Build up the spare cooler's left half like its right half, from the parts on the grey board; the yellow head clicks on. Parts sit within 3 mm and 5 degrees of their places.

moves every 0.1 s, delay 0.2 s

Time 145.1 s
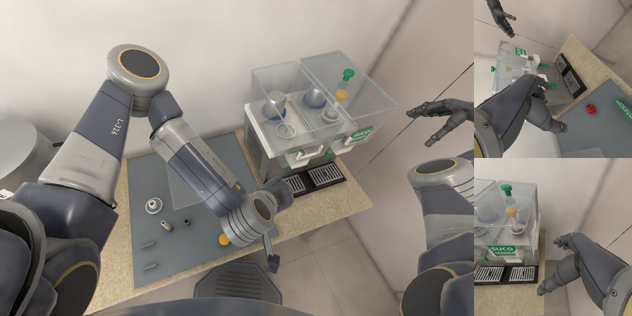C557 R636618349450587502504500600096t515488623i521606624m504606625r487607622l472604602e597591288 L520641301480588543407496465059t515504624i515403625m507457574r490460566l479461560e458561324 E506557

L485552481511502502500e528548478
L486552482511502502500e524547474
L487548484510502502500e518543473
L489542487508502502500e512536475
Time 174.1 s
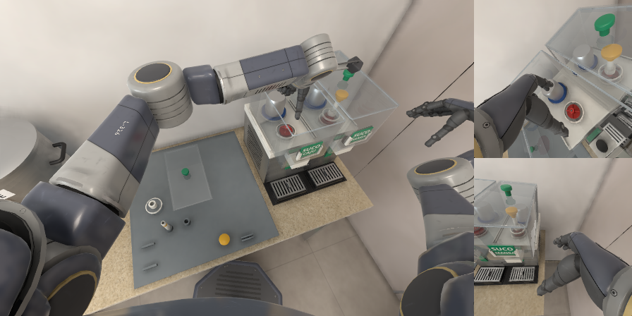C557 R636618349450587502504500600096t515488623i521606624m504606625r487607622l472604602e597591288 L544613371506600498503497400096t515512623i522397625m506397626r490460566l479461560e466564322 E506557

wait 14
L496494497
L493488495t500491502i501502500m500504500
L487479492501501499500t500484502i501510500m500512500
L480473489500502500500t500485501
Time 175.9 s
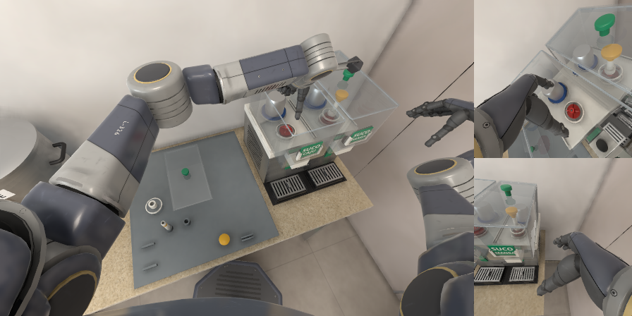C557 R636618349450587502504500600096t515488623i521606624m504606625r487607622l472604602e597591288 L544612371505600498503497400096t515512623i523398625m506394625r490460566l479461560e465563322 E506557

L471470485500504500500t500490500m500512500
L464471482500506500500t500491499i500507499m500512500e460488504
L457480479500508500500t500489500i500510500m500512500e452493501
L453491478499511500500t500495500i500511500m500511500e447501498
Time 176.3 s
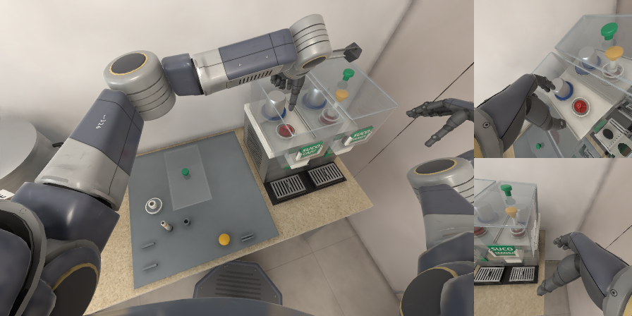C557 R636618349450587502504500600096t515488623i521606624m504606625r487607622l472604602e597591288 L536601366506600498500498400073t515496625i524408626m506406625r490460566l479461560e455560324 E506557

L451504478499513500500t500496500i500504500m500505500e445509492
L452513479499513500500t500502500m500501500e444514487
L453522479499513501500t500492499i499504499m500504499l500500499e444521481
L453527481499513501500t500498500i500503500m500502500l501500500e448523476
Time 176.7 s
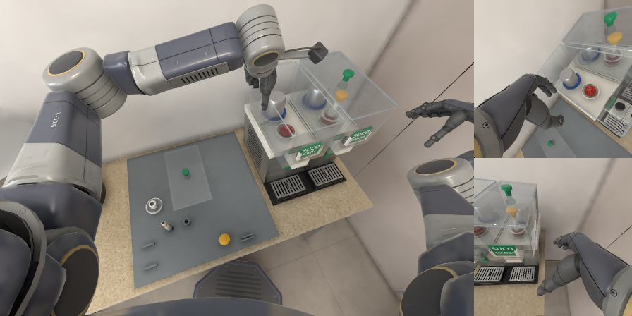C557 R636618349450587502504500600096t515488623i521606624m504606625r487607622l472604602e597591288 L517597358506600498485498401052t515487625i524419626m506420626r490460566l479461560e432560323 E506557

L455530481500513500500t501491499i500505500m500506499l500500499e450522470
L456533482500513500500t500502500i501500500m500499500l500500501
L458532483500513500500t500502500i500499500
L459534483499513500500
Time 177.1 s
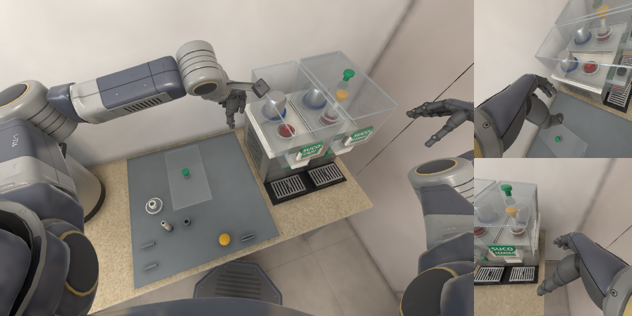C557 R636618349450587502504500600096t515488623i521606624m504606625r487607622l472604602e597591288 L497609350504600496466498406045t515483624i524422625m506423625r490460566l479461559e408569312 E506557

L459535483499513500500e466517454
L459536484500513500500e469512452
L459536484500513500500
L459537484500513501500
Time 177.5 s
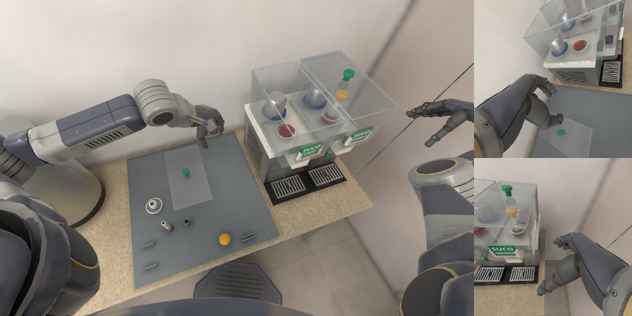C557 R637618349450587502504500600096t515488623i521606624m504606625r487607622l472604602e598591288 L479624343504600495448497415047t515484624i524422625m506422625r490460566l479461560e390579293 E506557

L460537485500514501500
L460537485500514500500
L459536485500513500500
L460536484500513501500
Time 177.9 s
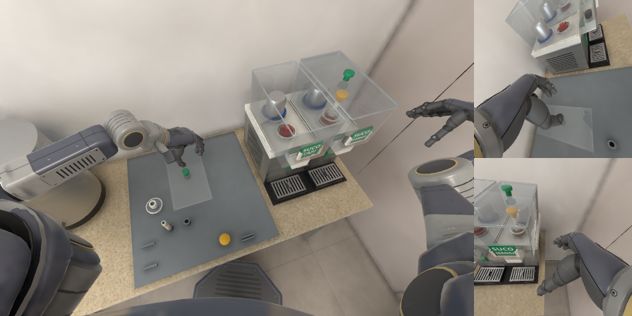C557 R637618349450587502504500600096t515488623i521606624m504606625r487607622l472604602e598591288 L461640337502600494432497427048t515484624i524421625m506422625r490460566l479461560e380583273 E506557

L460536484500514501500
L460536484500514500500
L460536484500514500500
L460536484500514501500e505513488
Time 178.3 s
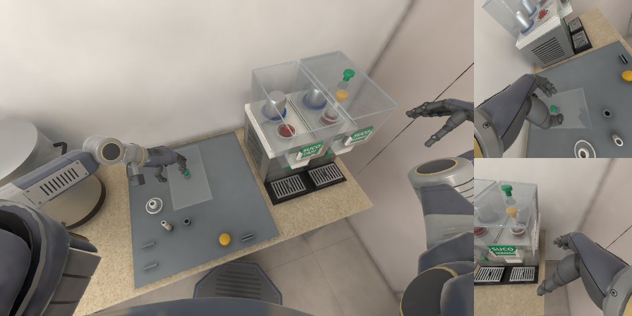C557 R637618349450587502504500600096t515488623i521606624m504606625r487607622l472604602e598591288 L444656330501600494419497442048t515484624i524421625m506422625r490460566l479461560e378586258 E506557

L462535485500513501500e506512494
L465534487500512501500e507513497
L472530489500509500500e507512501
L480524492500507500500
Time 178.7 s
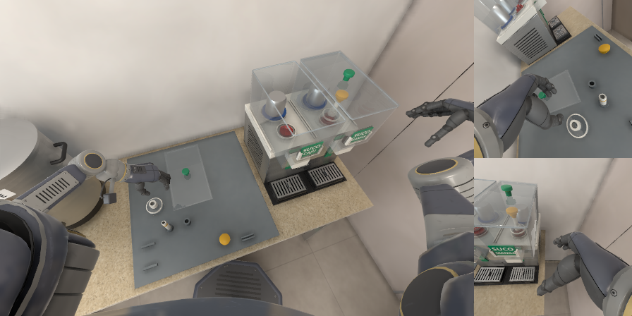C557 R637618349450587502504500600096t515488623i521606624m504606625r487607622l472604602e598591288 L426672324500600493409497459048t515484624i524421625m506422625r490460566l479461560e380593251 E506557

L489517495
L495510497501502501500
L498504498
hold
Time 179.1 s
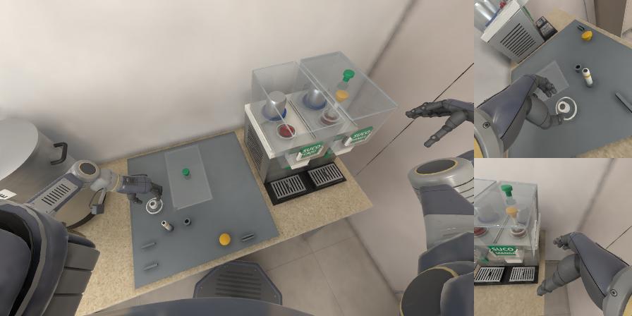C557 R637618349450587502504500600096t515488623i521606624m504606625r487607622l472604602e598591288 L417684321499600493405497468048t515484624i524421625m506422625r490460566l479461560e383598251 E506557

hold
hold
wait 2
L501499500
hold
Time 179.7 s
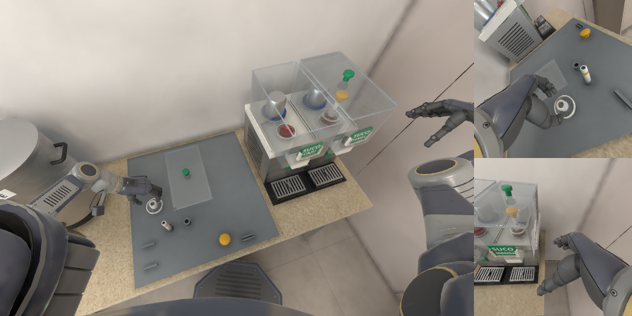C557 R637618349450587502504500600096t515488623i521606624m504606625r487607622l472604602e598591288 L416685321499600494405497469048t515484624i524421625m506422625r490460566l479461560e384598251 E506557

hold
hold
L501503499
L501506499
L501511499
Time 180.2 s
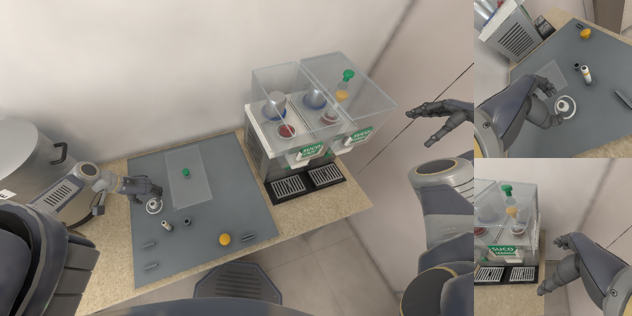C557 R637618349450587502504500600096t515488623i521606624m504606625r487607622l472604602e598591288 L417685321499600494405497469048t515484624i524421625m506422625r490460566l479461560e384598251 E506557

L501514499
L501516499
L500515499
L501511499
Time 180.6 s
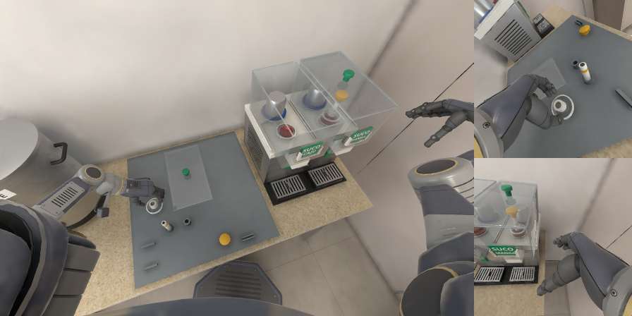C557 R637618349450587502504500600096t515488623i521606624m504606625r487607622l472604602e598591288 L417690321499600494405497469048t515484624i524421625m506422625r490460566l479461560e385601252 E506557

L500507499e500501506
Le499499505
hold
Lt500496500i500504500m500504500
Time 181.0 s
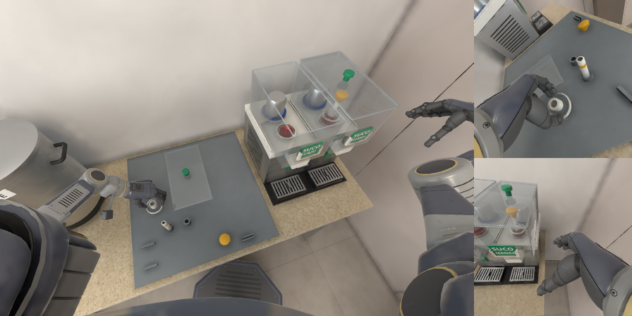C557 R637618349450587502504500600096t515488623i521606624m504606625r487607622l472604602e598591288 L417695321499600494405497469048t515484624i524421625m506422625r490460566l479461560e387603254 E506557

L500500499t500495500i500505500m500505500
Lt500495500i500505500
Lt500496500i500505500m500504500
Lt500496500i500505500m500504500
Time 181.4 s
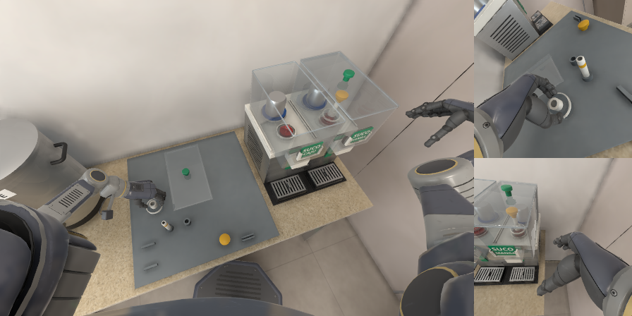C557 R637618349450587502504500600096t515488623i521606624m504606625r487607622l472604602e598591288 L417695321499600494405497469040t515481624i524425625m506426625r490460566l479461560e387603254 E506557

Li500505500m500504500
Lt500496500i500505500m500504500
Lt500496500i500505500m500504500
Lt500496500i500505500m500504500
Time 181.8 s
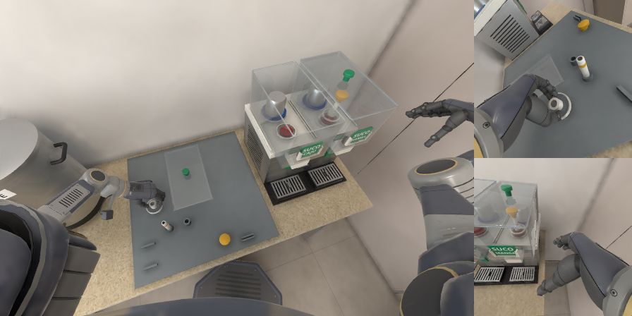C557 R637618349450587502504500600096t515488623i521606624m504606625r487607622l472604602e598591288 L417695321499600494405497469031t515477624i524431625m506430625r490460566l479461560e387603254 E506557

Lt500496500i500505500m500504500
Lt500499500i500503500m500504500
Lt500501500i500500499m500505500
Lt500494499i499503499m500501499l500500499
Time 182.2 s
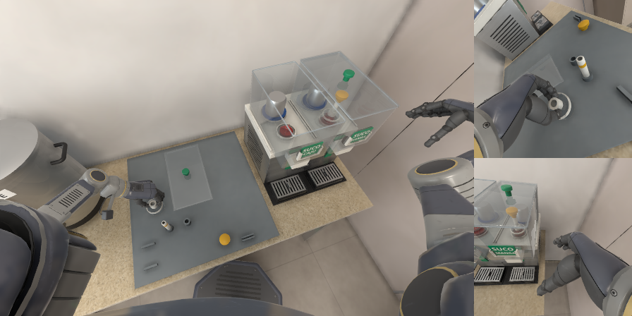C557 R637618349450587502504500600096t515488623i521606624m504606625r487607622l472604602e598591288 L417695321499600494405497469023t515473625i524436626m506435625r490460566l479461560e387603254 E506557

Lt501485496i499507498m500503498r500500498l500500498
Lt501482495i499508498m500504497r500500497l501500497
Li499508498m500506498
Li499509498m499507498r500500497l501499497
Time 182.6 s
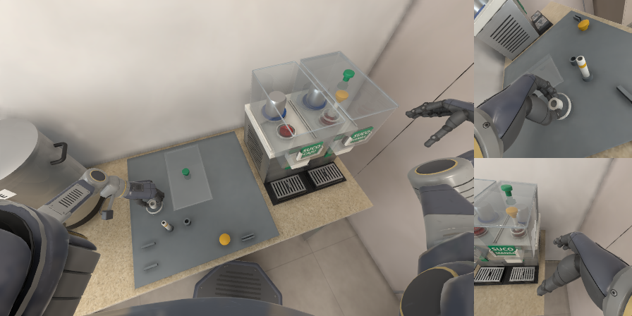C557 R637618349450587502504500600096t515488623i521606624m504606625r487607622l472604602e598591288 L417695321499600494405497469021t515472624i524437625m506435625r490460565l479461559e387603254 E506557

Lr500500497
Lt502486496i498509497l500500498
Lr500500497l500500498
hold
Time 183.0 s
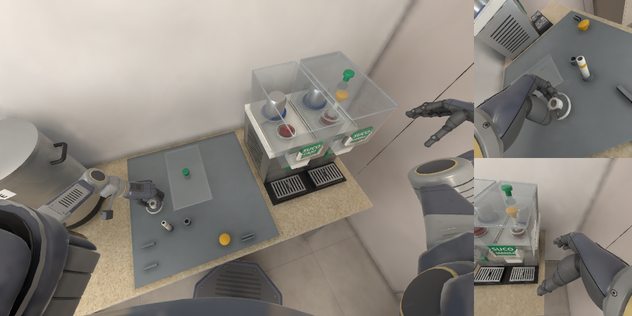C557 R637618349450587502504500600096t515488623i521606624m504606625r487607622l472604602e598591288 L417695321499600494405497469019t515471624i524438626m506436625r491460561l479460555e387603254 E506557

L500499499t503485496r499499497l500499498
L500496499
L502492500499499501500
L507485502500498501500r500499499l500499498
L512477504500496500500
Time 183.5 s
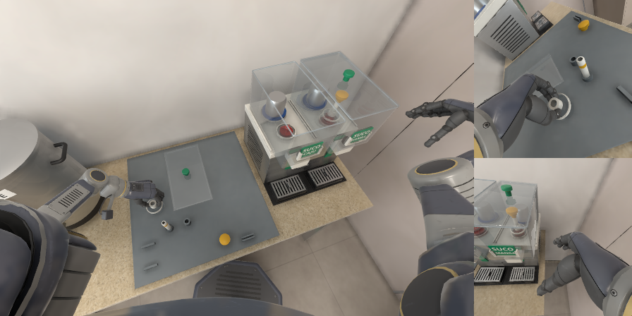C557 R637618349450587502504500600096t515488623i521606624m504606625r487607622l472604602e598591288 L418694321499600494405497469020t515472624i524438625m505437625r490459558l479459553e387603254 E506557

L518468506500494500500
L524462508500493501500t502485496r500498499e489482501
L530459510501491501500e488479505
L534457512501490500500t502484495i499509497e489479510
